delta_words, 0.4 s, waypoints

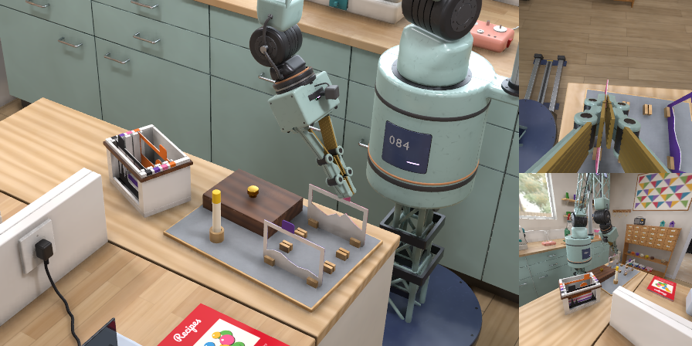R 201 1062 1495, 45 83 -34, -61 0 -79, 1. Base. Camera 1210, 1 57 82, 100 -2 0

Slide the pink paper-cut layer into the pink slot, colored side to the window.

R left 18 up 84 away 7 cw 2 close 1 B500500500
